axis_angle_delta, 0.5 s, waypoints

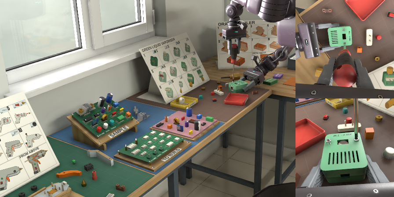R 454 -67 757, 20 87 -45, 97 -23 -1, 66. L 480 -42 948, 0 0 -100, 39 92 0, 33. Base. Camera -827 1508 1478, 75 -56 -36, -62 -78 -6

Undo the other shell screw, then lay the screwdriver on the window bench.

right position: 0.0 0.0 0.0; gripper: 5.6
left position: 0.0 0.0 0.0; rotation: 0.01 0.10 1.00 1.9; gripper: 2.3
base: 0.0 0.0 0.0
